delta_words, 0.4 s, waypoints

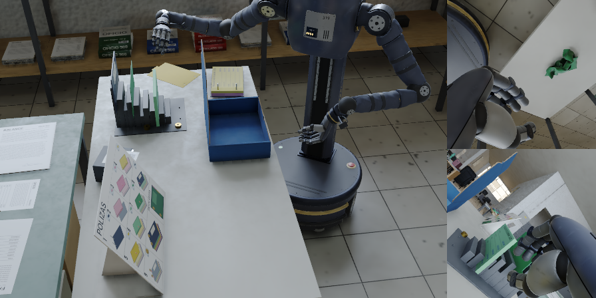R -282 1091 2078, -12 65 -75, 22 -72 -66, 22, tips 15 28 125, 21 65 125, 4 66 125, -12 66 122, -27 68 109. L 301 1309 1736, -97 21 9, -21 -98 2, 24, tips 15 -28 124, 21 -66 125, 4 -66 125, -12 -67 122, -28 -69 109. Base. Camera 2046, -1 62 78, 100 2 0

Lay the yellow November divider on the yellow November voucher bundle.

R right 59 down 68 away 112 tipnear 15 cw 20 tipright 6t500500500m500500499r500500500l500501500 L right 0 open 1t500500500i500500500m500500500r500500500l500500500 B500500500
